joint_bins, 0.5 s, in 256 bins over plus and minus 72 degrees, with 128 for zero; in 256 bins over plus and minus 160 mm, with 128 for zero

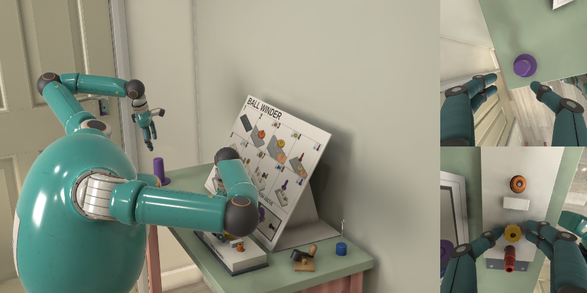R joints 81 49 -62 117 -93 97 66, 376 -101 955, 0 -1 -100, -95 -30 1, 39, tips 0 -28 145, 12 28 146, -12 28 146. L joints 83 137 -72 137 -82 75 -83, 253 489 1071, 22 22 -95, -23 -94 -27, 55, tips 0 37 145, 12 -35 147, -12 -36 147. Torso joints 481. Base. Camera -34 -1433 1722, 27 90 -33, 96 -29 -3

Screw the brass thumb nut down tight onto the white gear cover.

128 127 127 128 128 128 113 77 128 128 128 128 128 129 128 128 129 128 128 128 128 128 128 128 112 128 128 128 128 128 128 128 128 128 128 128 128 128
